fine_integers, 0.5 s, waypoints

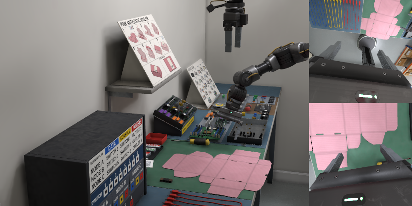R 627 -147 101, 16 46 -87, 95 16 26, 110. L 475 289 591, 0 0 -100, 0 -100 0, 110. Base. Camera 58 1805 814, 42 -87 -27, -90 -43 -1
62692,-14724,10103,-17949,-22609,-7138,11000,47492,28899,59139,-31416,-13,5,11000,0,0,0

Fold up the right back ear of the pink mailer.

61190,-17222,6987,-20471,-20309,-6226,11000,47462,28940,59144,-31413,-18,3,11000,-7,0,0
